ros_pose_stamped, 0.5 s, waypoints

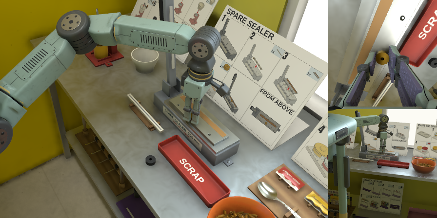R 768 -185 875, 0 0 -100, -88 -47 0, 23. Camera 275 -727 1574, 42 59 -69, 84 -54 5
pose: {position: {x: 0.7679, y: -0.1848, z: 0.8747}, orientation: {x: 0.858, y: -0.514, z: 0.002, w: 0.000}}
gripper: {position: 0.0235}

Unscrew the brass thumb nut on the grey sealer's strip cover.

pose: {position: {x: 0.7682, y: -0.1858, z: 0.8755}, orientation: {x: 1.000, y: 0.020, z: 0.001, w: -0.001}}
gripper: {position: 0.0191}
